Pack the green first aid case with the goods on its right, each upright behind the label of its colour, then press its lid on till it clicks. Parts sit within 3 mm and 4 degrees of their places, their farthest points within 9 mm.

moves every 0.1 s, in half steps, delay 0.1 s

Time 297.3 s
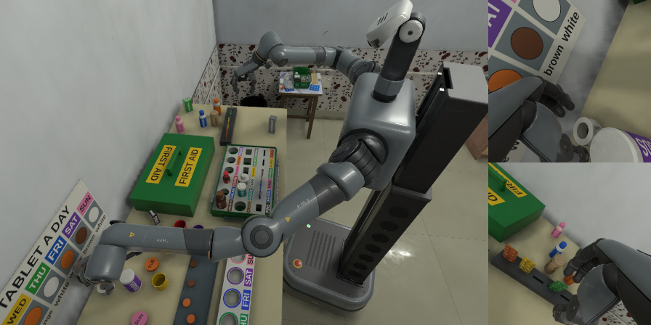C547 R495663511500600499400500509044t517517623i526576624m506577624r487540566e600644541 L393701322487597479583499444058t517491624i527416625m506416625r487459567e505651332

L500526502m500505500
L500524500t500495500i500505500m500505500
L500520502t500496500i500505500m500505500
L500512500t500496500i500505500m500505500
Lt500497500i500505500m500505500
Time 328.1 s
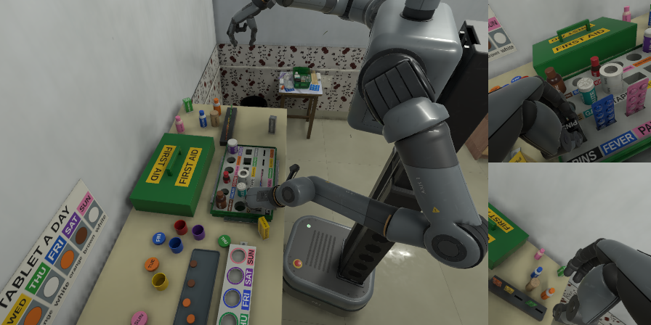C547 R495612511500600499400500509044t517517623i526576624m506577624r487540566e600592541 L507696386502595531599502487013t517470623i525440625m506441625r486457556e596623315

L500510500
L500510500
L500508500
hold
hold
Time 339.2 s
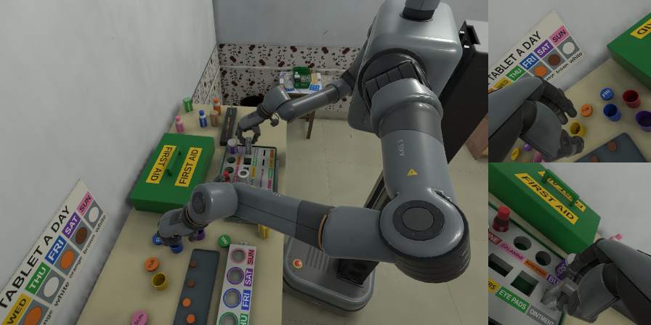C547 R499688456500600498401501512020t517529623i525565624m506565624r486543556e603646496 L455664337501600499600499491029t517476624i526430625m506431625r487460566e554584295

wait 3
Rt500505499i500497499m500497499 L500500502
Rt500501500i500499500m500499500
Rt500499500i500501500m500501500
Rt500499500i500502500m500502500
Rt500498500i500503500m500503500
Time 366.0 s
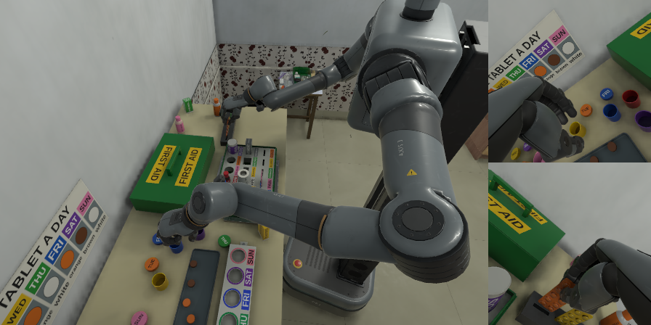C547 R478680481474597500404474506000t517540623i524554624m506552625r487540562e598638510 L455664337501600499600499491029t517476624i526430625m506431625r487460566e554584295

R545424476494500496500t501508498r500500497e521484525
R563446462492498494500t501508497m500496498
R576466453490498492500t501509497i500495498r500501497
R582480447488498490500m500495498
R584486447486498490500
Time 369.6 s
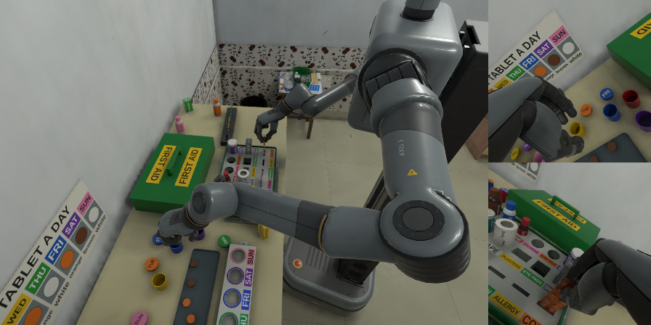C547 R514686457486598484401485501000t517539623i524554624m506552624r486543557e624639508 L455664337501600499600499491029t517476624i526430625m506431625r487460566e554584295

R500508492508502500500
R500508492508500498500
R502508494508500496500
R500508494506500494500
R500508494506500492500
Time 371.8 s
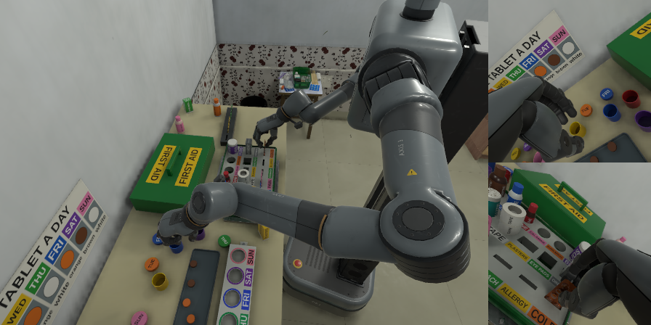C547 R515690454492599494400492501010t517533623i525560624m506559624r487542558e620642503 L455664337501600499600499491029t517476624i526430625m506431625r487460566e554584295

Rr500499505
Rr500500503
Rr500500502
Rt500499501
hold
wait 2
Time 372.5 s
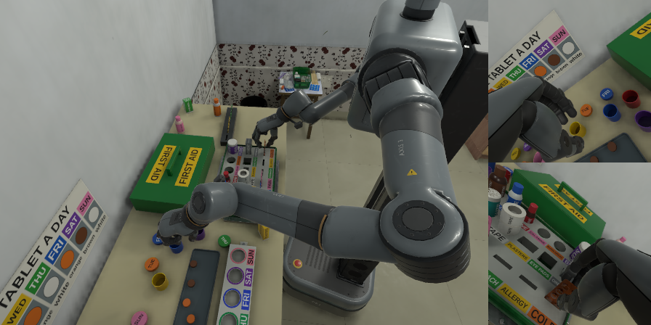C547 R515690454492599494400492501017t517530624i525563625m506563625r487540566e620642503 L455664337501600499600499491029t517476624i526430625m506431625r487460566e554584295

R502480500e496496512
R498458504t500498500i500502500m500502500
R479446521500500502500t500497500i500503500m500503500
R461444541502502504500
R442464560502502508500 L500500500
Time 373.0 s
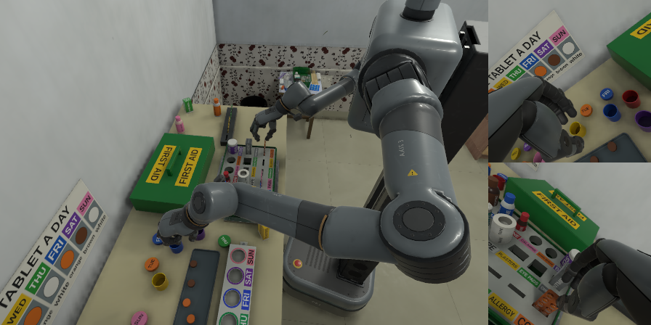C547 R513683456491599494400491501019t517529624i525565625m506565625r487540566e618641506 L455664337501600499600499491029t517476624i526430625m506431625r487460566e554584295

R431486572504502510500
R427496575504504510500
R425498577504504510500
R427500575504504510500e461484521
R429500576504504510500
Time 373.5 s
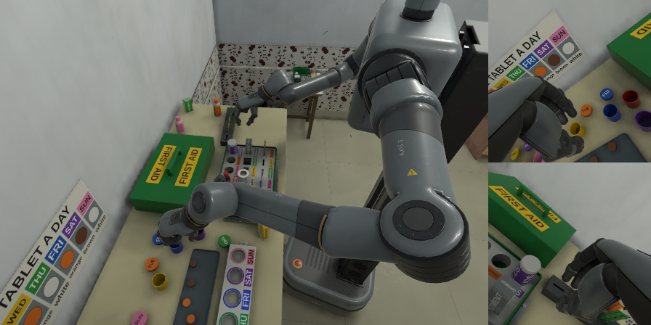C547 R492678477482598498402482504023t517527624i525566625m506566625r487540566e609638512 L455664337501600499600499491029t517476624i526430625m506431625r487460566e554584295

R435502570502502510500
R446504558502502508500
R460508543502502506500
R477512525502502504500
R490508512
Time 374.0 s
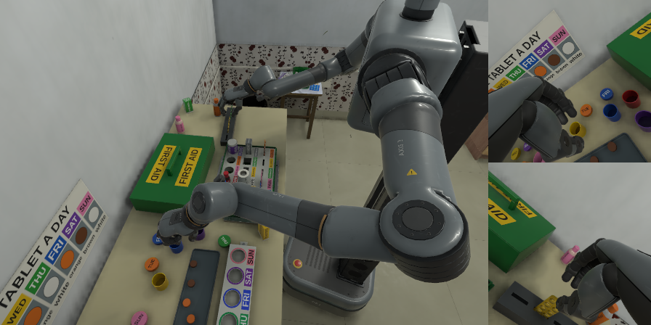C547 R477680493475597500403476506023t517527624i525566625m506566625r487540566e600634515 L455664337501600499600499491029t517476624i526430625m506431625r487460566e554584295

hold
hold
hold
R504514500
R508528500498500502500t500505500i500497500m500497500
R506534500t500507500i500495500m500495500
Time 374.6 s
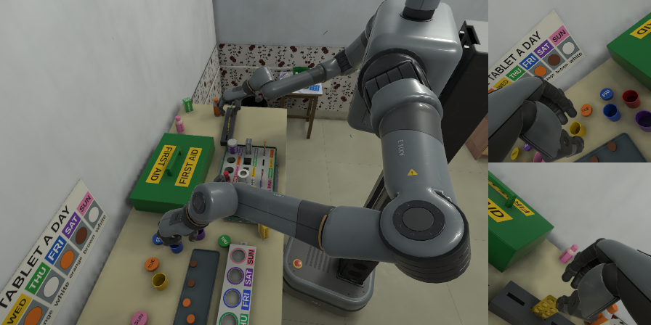C547 R477680493475597501403475506023t517527624i525566625m506566625r487540566e599635514 L455664337501600499600499491029t517476624i526430625m506431625r487460566e554584295

R502534500m500495500
R500534498t500506500i500495500m500495500
R500530500t500506500i500495500m500495500
R500516500t500506500i500495500m500495500
Rt500506500i499494500m500495500
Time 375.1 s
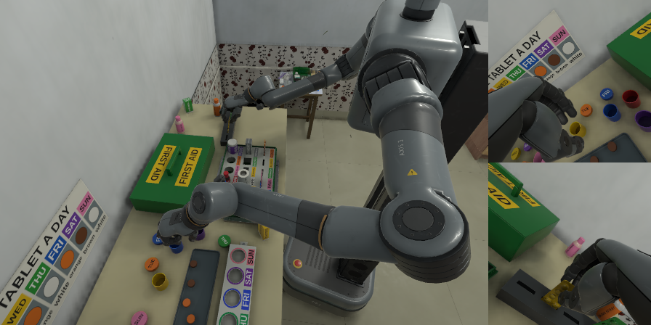C547 R478690493474597500404474506009t517535624i525560625m506560625r487540566e600638511 L455664337501600499600499491029t517476624i526430625m506431625r487460566e554584295

Ri499494500m500494500
Rt500502500m500497500
Rt501506498i500498499m500498499
Rt501511496i500497498m500498498r500500497
Rt502512495m500497497
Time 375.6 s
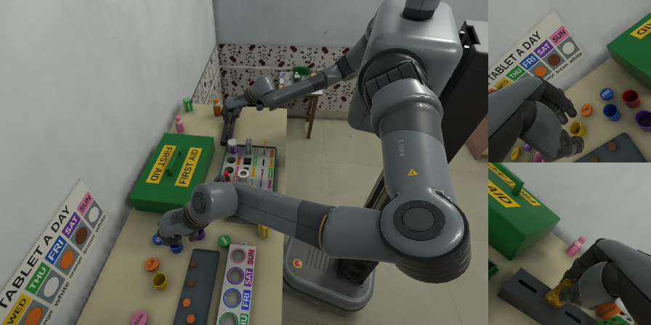C547 R478691493474597500404474506000t516539625i524555625m506555625r487540566e600638510 L455664337501600499600499491029t517476624i526430625m506431625r487460566e554584295

Rt502512496i500494498m500494497r500500497
R500496500i499493498r500500497
R504480500t502510497r500500497
R508458498r500500497
R516436487
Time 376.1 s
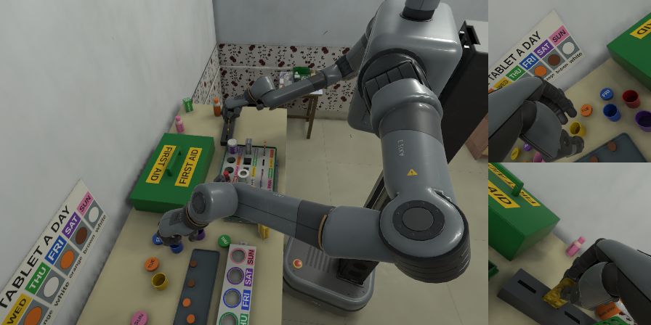C547 R478689493474597500404474506000t516542624i524555625m506555625r487540562e601638511 L455664337501600499600499491029t517476624i526430625m506431625r487460566e554584295

R527422473498500498500t502509497i500494498m500496498r500500497e517480529
R540428451494498496500
R550444434492498494500r500501498
R555456422492498494500t502511497m500495498
R555460418492498494500t502511496i499493497r500501499
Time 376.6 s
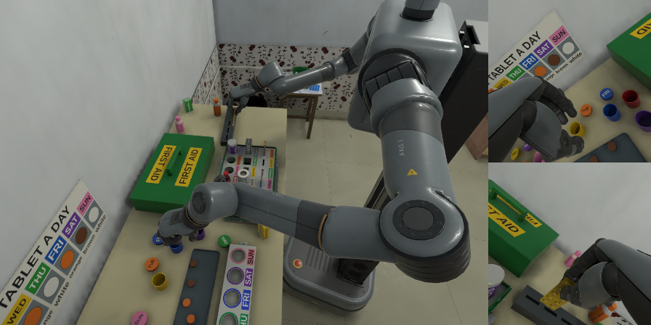C547 R487672484476597496403476506000t517542624i524555625m506554625r487540558e606635516 L455664337501600499600499491029t517476624i526430625m506431625r487460566e554584295

R555462418490498494500r500501499
R555462418490498494500r500501499
R555462418492498492500r500501499e503514482
R555464418492500492500e499514480
R555472418492500494500
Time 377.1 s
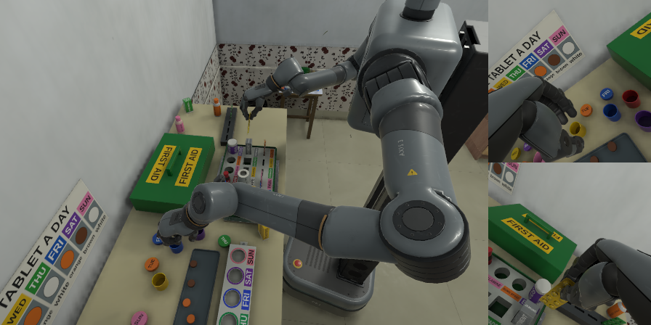C547 R500662463481598489402482506000t517542624i524555625m506554625r487542557e610638511 L455664337501600499600499491029t517476624i526430625m506431625r487460566e554584295

R553486422492498494500
R538526443494498496500
R521566469496498496500
R508588488t502509497i500494498
R502590498498500500500t501508498m500496498
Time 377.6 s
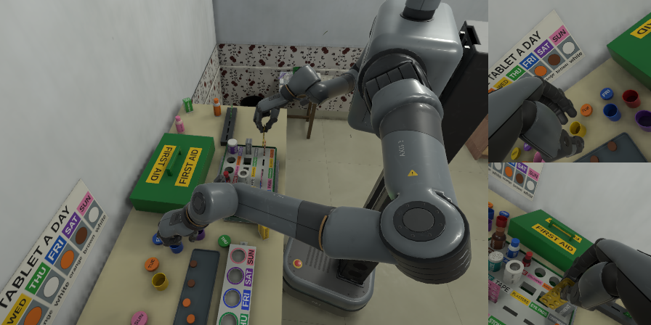C547 R514663443487598483401488506000t517542624i524555625m506554625r486542556e614643504 L455664337501600499600499491029t517476624i526430625m506431625r487460566e554584295

R500572500e518500497
R500550500t502510497
R500526502t502508497i500495498
hold
R500500500
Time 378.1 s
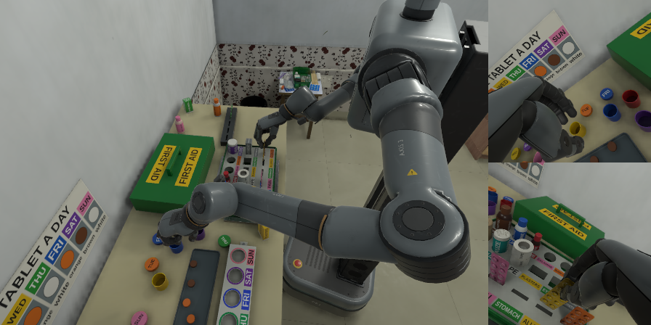C547 R514680443487597482401488507000t517542624i524555625m506554625r486542556e618643502 L455664337501600499600499491029t517476624i526430625m506431625r487460566e554584295

hold
R500500500
R500502502500496498500
R500506502500494496500
R500508502498494496500
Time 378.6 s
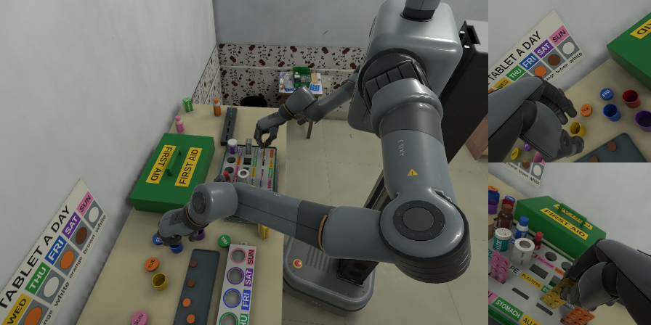C547 R514680443487598482401488505000t517541624i524555625m506554625r486542556e618643503 L455664337501600499600499491029t517476624i526430625m506431625r487460566e554584295

R502510502498494496500
R500510502
R500510502
R500508504500498500500
R500504508
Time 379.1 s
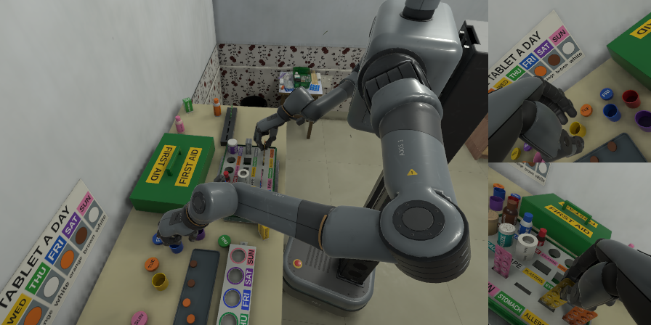C547 R514683444491598481400491501000t517541624i524555625m506554625r486542556e617642504 L455664337501600499600499491029t517476624i526430625m506431625r487460566e554584295

R496500508500500500500
R496502506
R496504502
R498504498504502500500
R498506494506502500500
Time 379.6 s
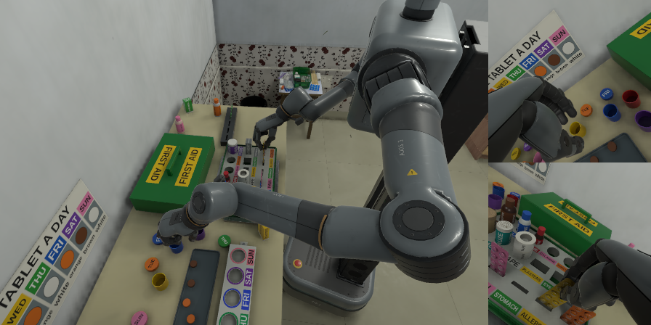C547 R513684445491598481400491501000t517541624i524555625m506554625r486542556e617642505 L455664337501600499600499491029t517476624i526430625m506431625r487460566e554584295

R498508492506504498500
R500508492508504498500
R500508492508504500500
R500508492508504500500
R502510492508504498500
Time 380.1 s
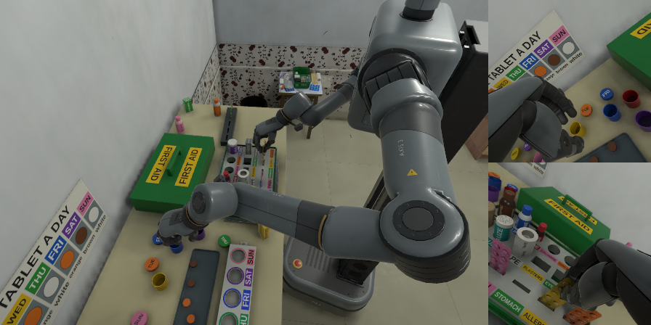C547 R513686443491599488400491504000t517541624i524555625m506554625r486542556e615644501 L455664337501600499600499491029t517476624i526430625m506431625r487460566e554584295

R502508492508502500500
R500508492508502500500
R500510492508500496500
R500510494508500494500
R502510496506500492500
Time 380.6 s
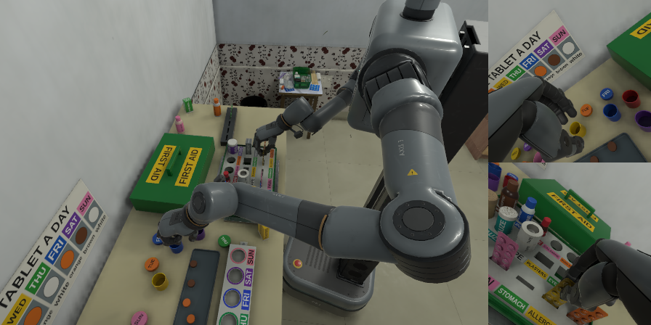C547 R513689441493600496400493505000t517541624i524555625m506554625r486542556e613646498 L455664337501600499600499491029t517476624i526430625m506431625r487460566e554584295

R502508498502500492500
R500504498
R500502500500500498500
hold
Rt501509498i499494498
Rt501510497i499493498m500496498
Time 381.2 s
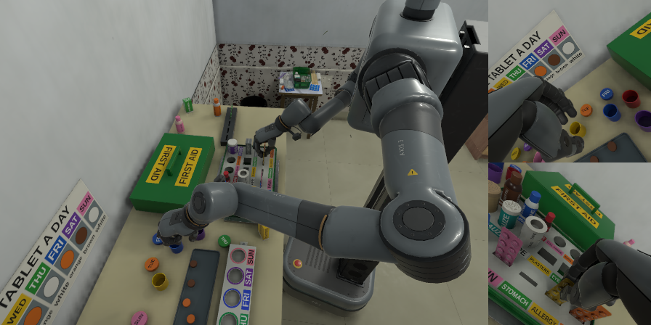C547 R514690441497600498400497505000t517541624i524555625m506554625r486542556e611646496 L455664337501600499600499491029t517476624i526430625m506431625r487460566e554584295

Rt501507498i500495498m500497498
Rt500502499i500498499m500499499
Rt500499500i500501500m500501500
R500500500t500498500i500502500m500501500
Rt500498500i500502500m500502500
Rt500497500i500503500m500503500
Rt500492500i501506500m500506500r500499502
Rt500491500m500507500r500499505
Rt500493500r500497506
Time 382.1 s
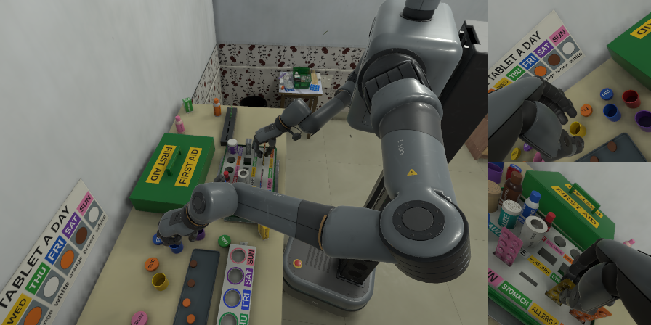C547 R514690441497600498400497505008t516535624i525561625m506559624r487542557e611646496 L455664337501600499600499491029t517476624i526430625m506431625r487460566e554584295

Rr500498506
Rr500499505
Rr500501504
hold
hold
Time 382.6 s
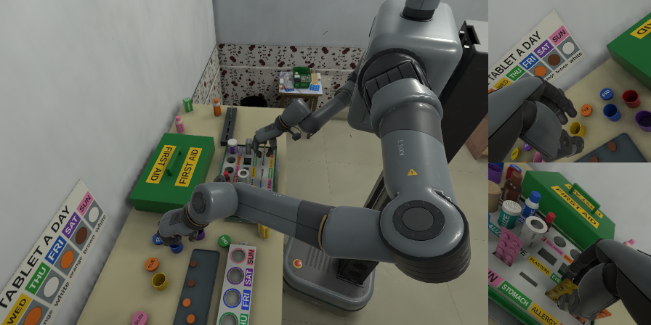C547 R514690441497600498400497505017t516530624i525563625m506563624r487540565e611646496 L455664337501600499600499491029t517476624i526430625m506431625r487460566e554584295

Rr500500501
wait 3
R500480500
R500460504t501498500i500502500m500502500
R489448524500500502500t501497500i500503500m500503500e489492522
R478446547500500504500
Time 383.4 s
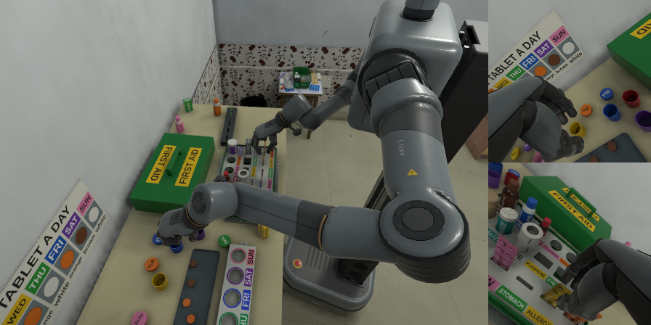C547 R513685441497600497400497505018t517529624i525564625m506564624r487540567e610646497 L455664337501600499600499491029t517476624i526430625m506431625r487460566e554584295

R467460573502500506500
R461482589502500506500
R459494595500502508500
R459498597502502508500
R461498595502500508500
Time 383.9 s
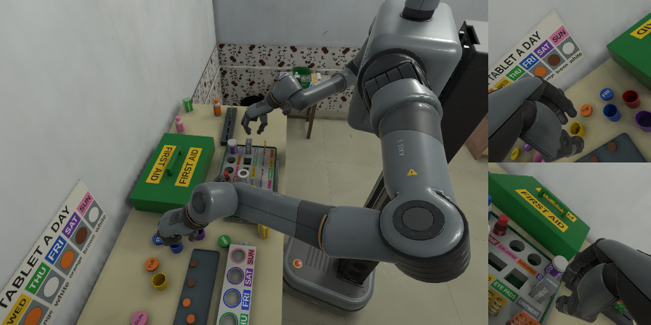C547 R503678463491600498401491506022t517527624i525566625m506566625r487540567e610641507 L455664337501600499600499491029t517476624i526430625m506431625r487460566e554584295

R459498595502500508500
R459500595502500508500e497470538
R459500595502500510500e495470536
R459498597502502510500
R461500595500502508500
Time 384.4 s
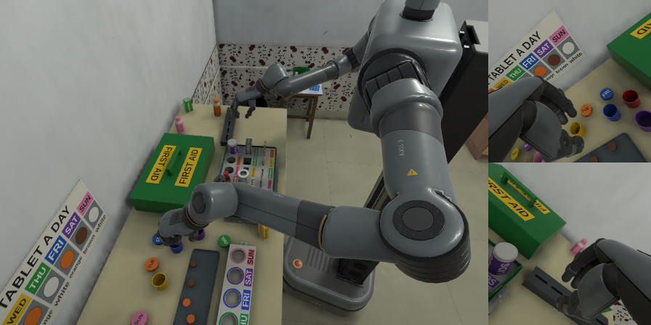C547 R492678489483599500402483505022t517527624i525566625m506566625r487540567e609633518 L455664337501600499600499491029t517476624i526430625m506431625r487460566e554584295

R459498595500500508500
R461498591502500508500
R467500579502502508500
R472504565502502506500
R482512543502500504500
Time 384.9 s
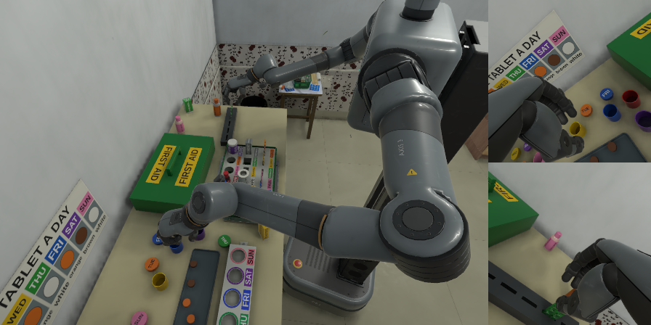C547 R481678513476597500403476506023t517527624i525566625m506566625r487540567e605627524 L455664337501600499600499491029t517476624i526430625m506431625r487460566e554584295

R489518526
R496514510
hold
hold
hold
R504514500500500502500
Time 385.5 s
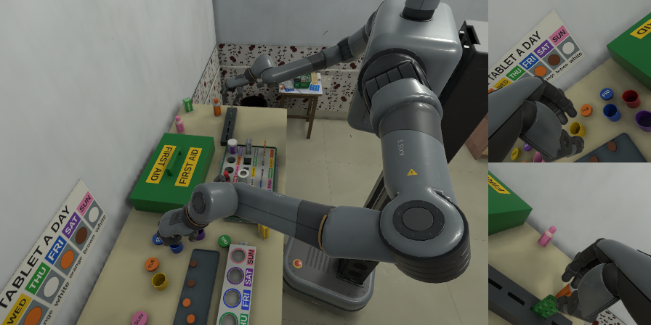C547 R479681518475597501403475506023t517527624i525566625m506566625r487540567e603626524 L455664337501600499600499491029t517476624i526430625m506431625r487460566e554584295

R506528500498500504500t500504500i500496500m500497500
R504534502t500507500i499494500m500495500
R502534502m500495500
R500532500t500506500i499494500m500495500
R500528500t500505500i499494500m500495500
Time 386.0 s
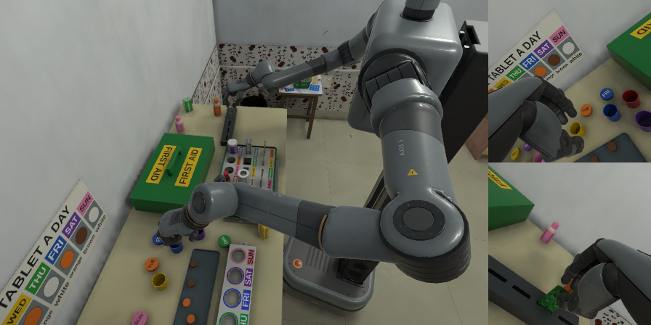C547 R480687518473596500404473506013t517533624i525561625m506562625r487540567e603629521 L455664337501600499600499491029t517476624i526430625m506431625r487460566e554584295

R500516498t500505500i499494500m500495500
Rt500505500i499493500m500495500
Rt500505500m500495500
Rt500500499i500498499m500495500
Rt500505498i500495498m500499499
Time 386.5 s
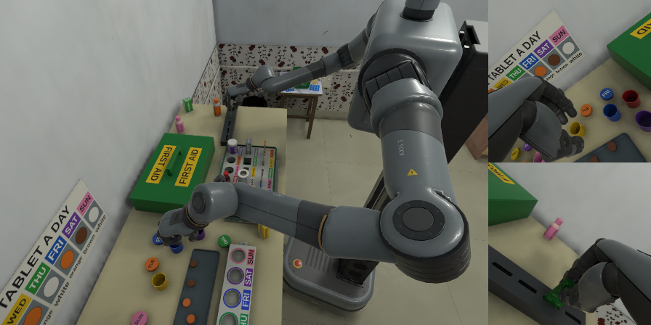C547 R479691518473596500404473506001t517538624i524555626m506556625r487540567e603631520 L455664337501600499600499491029t517476624i526430625m506431625r487460566e554584295

R500502502t501509496i499494497m500498498r500500498
Rt502514495i500495497m500498497r500500497
hold
R502498500t502513496m500498499r500500497
R504482500t502512497r500500497
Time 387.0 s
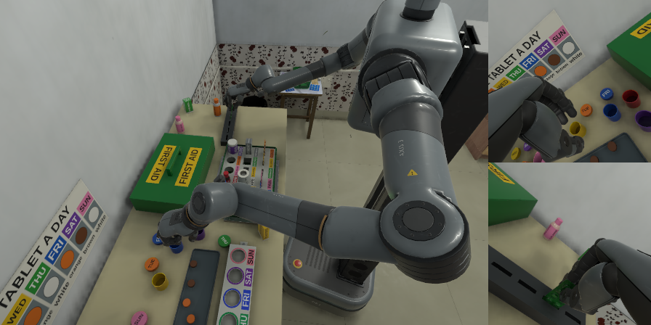C547 R479691518474596500404474506000t516538623i524551625m506553623r487540564e602631520 L455664337501600499600499491029t517476624i526430625m506431625r487460566e554584295

R506460498
R510438486r500500497
R519428471498500498500e521474527
R526436445496498498500
R531454421494498496500t503512496r500501497
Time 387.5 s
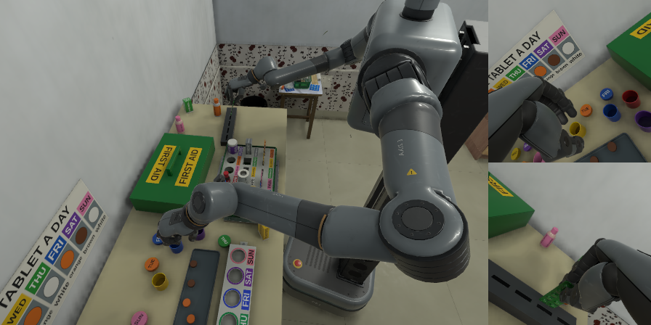C547 R482679515474597500404474506000t516539624i524551625m506553623r487541560e606627524 L455664337501600499600499491029t517476624i526430625m506431625r487460566e554584295

R531466409494500496500
R531474407494500496500
R531478405494498496500
R531478407494498496500r500501499
R531478407494498496500
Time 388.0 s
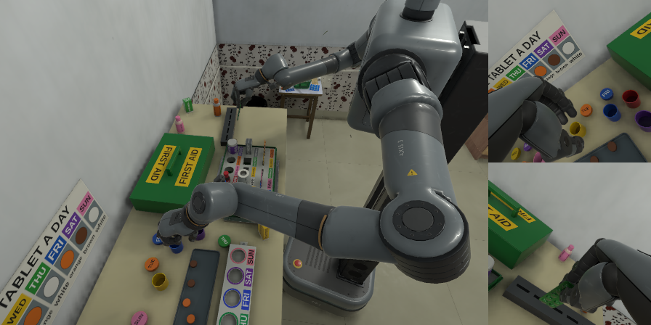C547 R491669491477597495403477507000t516539624i524551625m506553623r487541557e611630521 L455664337501600499600499491029t517476624i526430625m506431625r487460566e554584295

R531478407494498496500
R533478407494498496500
R533478407494500494500e489520474
R531476405494500494500
R531476407496498496500
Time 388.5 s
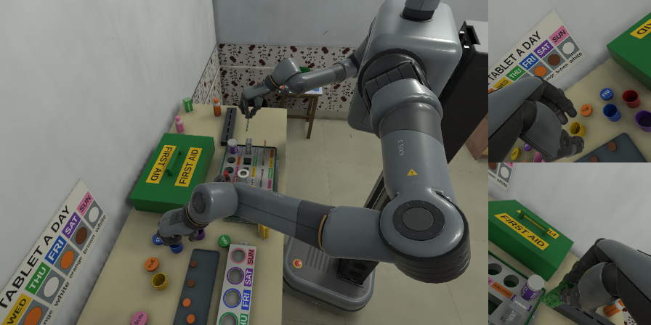C547 R500663465481598489402482507000t516539624i524551625m506553623r486542556e611637513 L455664337501600499600499491029t517476624i526430625m506431625r487460566e554584295

R531478407494498496500
R531480407494498496500
R533486407494498496500
R531498411494498496500
R522532435e499514470
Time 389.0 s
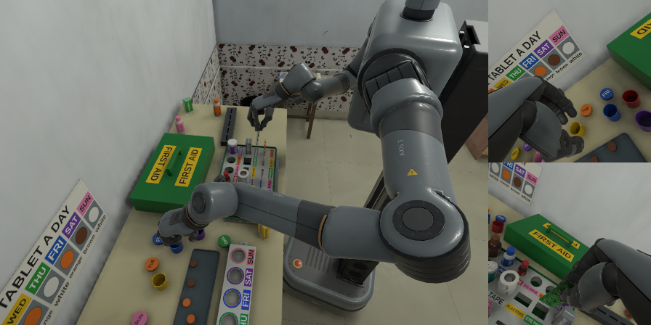C547 R509657440485598484401486507000t516539624i524551625m506553623r486542556e606644501 L455664337501600499600499491029t517476624i526430625m506431625r487460566e554584295

R513566462498500498500t504512496e514506487
R504584486e524502497
R500584498
R502568502
R502546500
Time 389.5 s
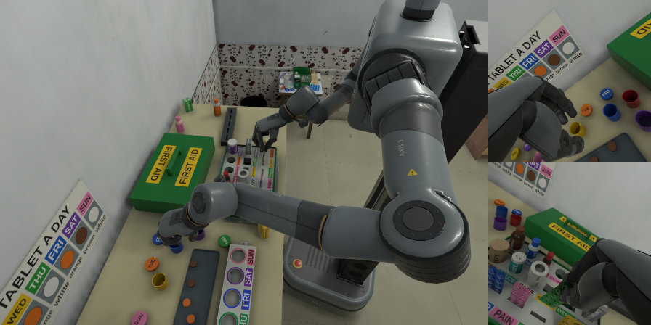C547 R512674430487598483401488507000t517539624i524551625m506553623r486542556e609646497 L455664337501600499600499491029t517476624i526430625m506431625r487460566e554584295

R500524500
hold
hold
R500500502
hold
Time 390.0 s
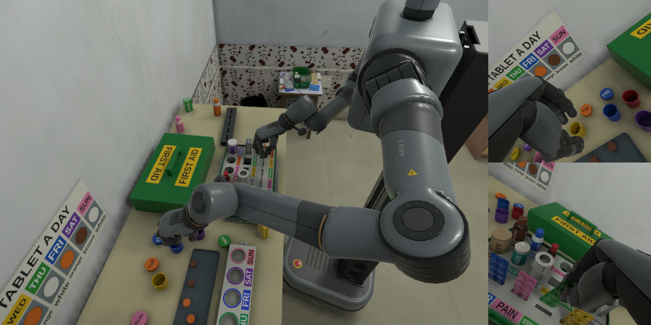C547 R512680430487597482401488507000t517539624i524551625m506553623r486542556e611646496 L455664337501600499600499491029t517476624i526430625m506431625r487460566e554584295

hold
R500502500500500496500
R498506500498502492500
R494508500498504488500
R494508500498504488500
R496508500500502490500
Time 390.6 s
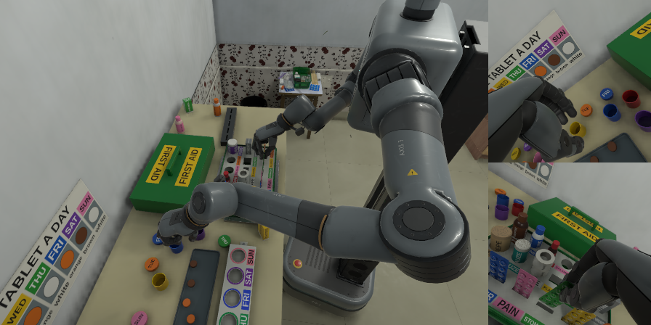C547 R512681430492598482401493508000t517539624i524551625m506553623r486542556e609647495 L455664337501600499600499491029t517476624i526430625m506431625r487460566e554584295

R500510502
R500508504
R500506506
R498502508
R498500506
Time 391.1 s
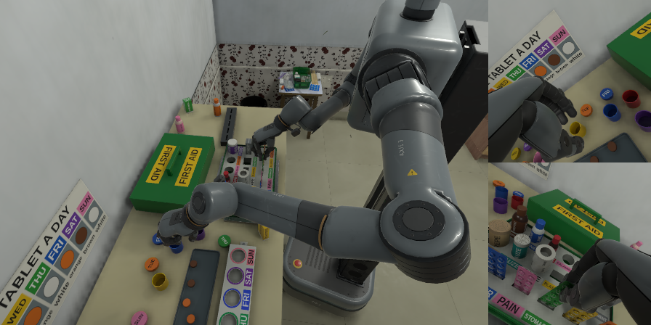C547 R511684430496598482400498509000t517539624i524551625m506553623r486542556e607647495 L455664337501600499600499491029t517476624i526430625m506431625r487460566e554584295

R496502504
R496504500502502500500
R498506496504502500500
R498506494506502500500
R498508492508504500500
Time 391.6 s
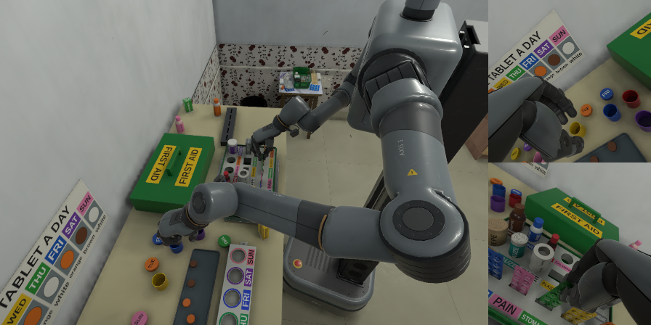C547 R511684431496598483401498510000t517539624i524551625m506553623r486542556e607647494 L455664337501600499600499491029t517476624i526430625m506431625r487460566e554584295

R500510492508506500500
R500510492508504498500t505512496
R502508492508504498500
R502508492508504500500
R500508492508502500500
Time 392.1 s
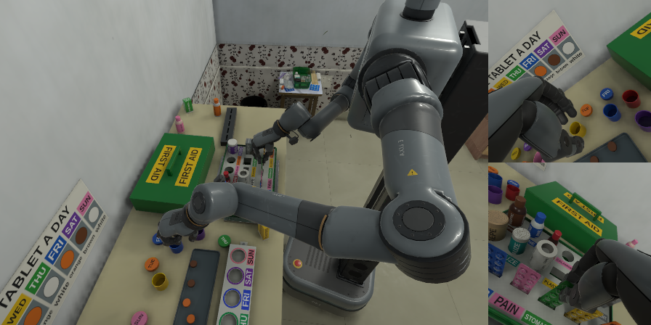C547 R511687429496599491401498514000t517539624i524551625m506553623r486542556e604648490 L455664337501600499600499491029t517476624i526430625m506431625r487460566e554584295

R500508492508500498500
R500510494506500496500
R500510494506500492500e482500495
R502508496504498492500
R500506498502500494500
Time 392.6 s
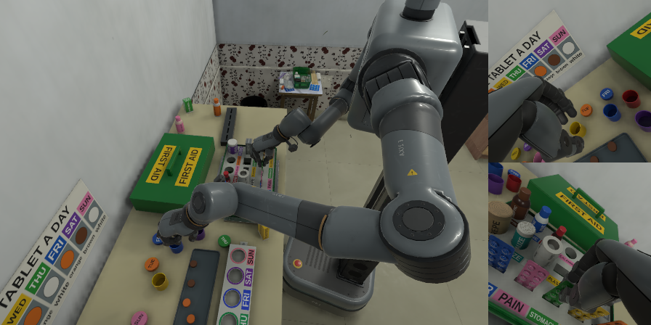C547 R511689427499600498401500514000t517539624i524551625m506553623r486542556e601649487 L455664337501600499600499491029t517476624i526430625m506431625r487460566e554584295

R500504500500500496500
hold
hold
Rt503512496i500499499
Rt502506498m500499499
Rt500499500i500501500m500501500
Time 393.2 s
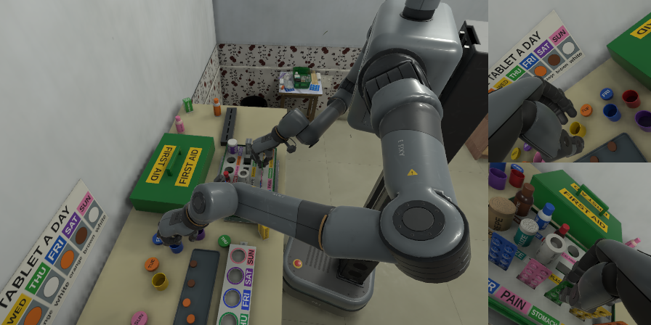C547 R511690427502600499401502514000t517539624i524552625m506553623r486542556e600649487 L455664337501600499600499491029t517476624i526430625m506431625r487460566e554584295

hold
Rt500499500i500502501m500502500
Rt501499500i500504501m500503500
Rt501497500i500505501m500504500
Rt501492499i501512499m500509501r500499504
